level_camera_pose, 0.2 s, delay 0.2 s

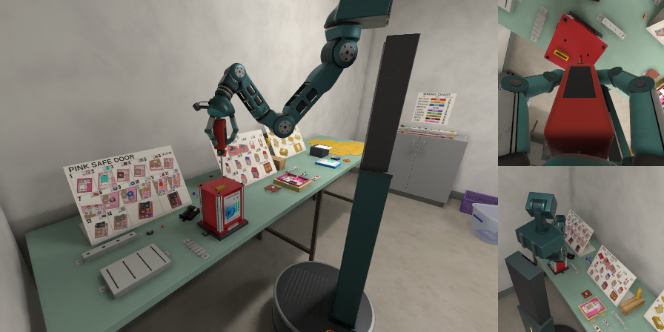R -99 207 816, -1 100 -1, 65 2 76, 37, tips 0 -31 151, 25 14 151, -19 11 150. Base. Camera 559, 0 35 94, 100 -1 0
R475552454499600499565502576037t500500500i500500500m500500500 B500500500

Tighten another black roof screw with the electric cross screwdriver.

R476552431498600499553502585023t500534481i460477471m536479471
